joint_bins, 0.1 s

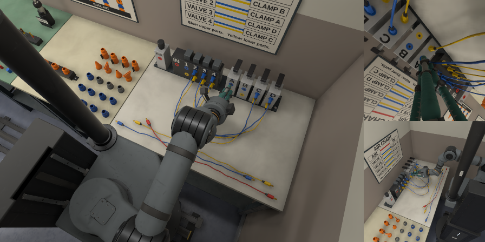R joints 9 -101 75 92 19 -60 105, 210 615 100, 2 90 -43, 0 -43 -90, 15. Torso joints 876. Base. Camera 304 59 979, -22 35 -91, 90 43 -5

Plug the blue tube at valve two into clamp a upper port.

126 130 129 126 127 130 127 0 128 128 128 128
